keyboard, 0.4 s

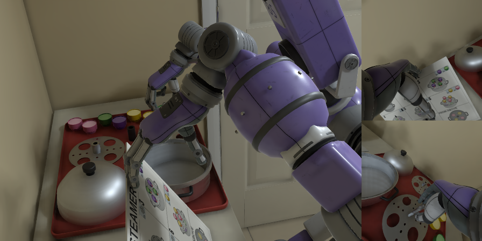R -87 580 1046, 0 100 0, -97 0 -26, 26, tips 15 26 124, 23 67 125, 6 67 125, -10 40 66. L -52 418 555, 0 100 0, 97 0 25, 96, tips 15 12 123, 21 -106 124, 4 -106 125, -13 -107 122. Base. Camera 693, -4 51 86, 100 7 0

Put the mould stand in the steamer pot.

R> x13 thumb 0 8 1 index 0 -7 0 middle 0 -8 0
